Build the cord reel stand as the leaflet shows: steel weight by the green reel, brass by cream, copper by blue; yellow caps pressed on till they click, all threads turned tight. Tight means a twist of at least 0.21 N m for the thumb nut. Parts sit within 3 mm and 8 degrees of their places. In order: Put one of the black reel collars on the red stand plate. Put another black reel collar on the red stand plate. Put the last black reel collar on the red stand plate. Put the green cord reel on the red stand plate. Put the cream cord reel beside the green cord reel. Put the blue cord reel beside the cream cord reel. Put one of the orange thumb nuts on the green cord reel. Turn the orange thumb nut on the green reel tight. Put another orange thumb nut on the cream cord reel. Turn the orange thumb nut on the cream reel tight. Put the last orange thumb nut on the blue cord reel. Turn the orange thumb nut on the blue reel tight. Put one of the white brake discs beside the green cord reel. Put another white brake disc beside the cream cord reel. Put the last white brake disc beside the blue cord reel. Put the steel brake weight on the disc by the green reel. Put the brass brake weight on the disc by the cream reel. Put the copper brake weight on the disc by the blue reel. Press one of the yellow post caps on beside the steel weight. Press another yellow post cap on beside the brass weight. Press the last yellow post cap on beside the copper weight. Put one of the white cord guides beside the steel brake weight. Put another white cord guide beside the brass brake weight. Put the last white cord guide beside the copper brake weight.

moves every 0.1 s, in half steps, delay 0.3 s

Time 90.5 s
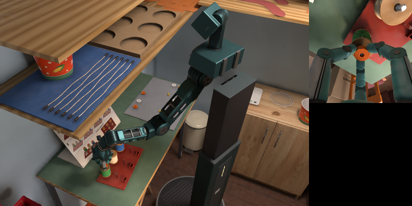C542 R431812474500600500596500471024t500482652i519511652m482511653e505764501

R500504497503516500500t499516492i480492490m521486487
Rt499516492i480492490m521486487
Rt499516492i480492490m521486487
Rt499512494i485494493m516489491
R501502498t500504498i495498498m506496497
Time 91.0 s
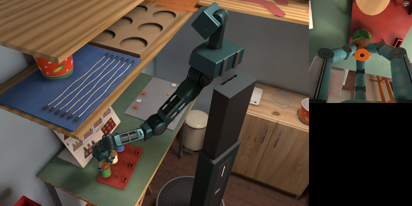C542 R431812474499600500577501437024t500482652i519511651m482511652e501758496

R502500497t500499500i501500500m499500500
R504498498t500499500
R506496499498500499500t500499500i501501500m499501500
Rt500499500i502501500m498501500
Rt500494499i505503500m495503500
Rt500489499i508505501m493504500
Rt500489499i506503501
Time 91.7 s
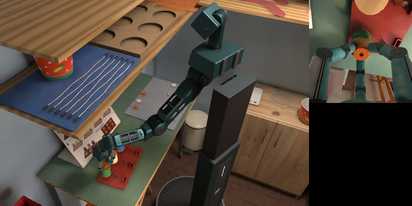C542 R431812474499600500577501437029t500479653i521512652m480512653e502759497

Rt500495500i502501501
hold
R502500501t500502500i499500500
R521500508t500501500
R536500519
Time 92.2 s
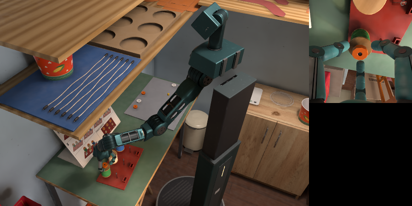C542 R432812473500600500577500437047t500467652i528516653m473516653e502759497

R515500528
R478500531
R452500515
R442502495m506497499
R457502471m509495498
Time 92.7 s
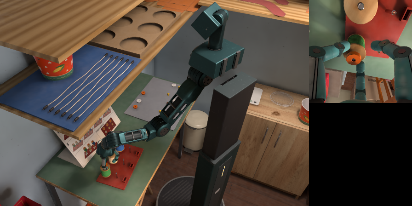C542 R435811477500600499578500437048t500468652i527516653m470517653e505763499

R482500453
R513498451m501499499
R538498451
R548500475i491495497m499501500
R550502506i495497498
